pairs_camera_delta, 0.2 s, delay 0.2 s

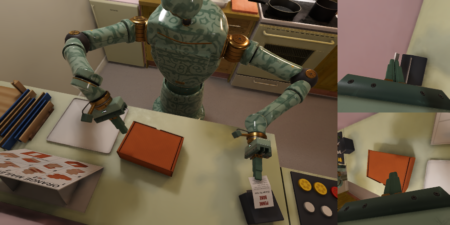R -166 64 627, 40 76 52, -92 30 26, 0. L 302 218 580, -24 83 -50, -1 51 86, 0. Base. Camera 711, 4 -57 -82

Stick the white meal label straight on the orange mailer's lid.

R: position x=+0 y=+0 z=+0 rotation rx=+0.0 ry=-0.1 rz=+0.0 | L: position x=-72 y=-48 z=-10 rotation rx=+0.2 ry=+1.8 rz=+2.2 grip=-1 | base forward=+0 left=+0 turn_left=+0.0
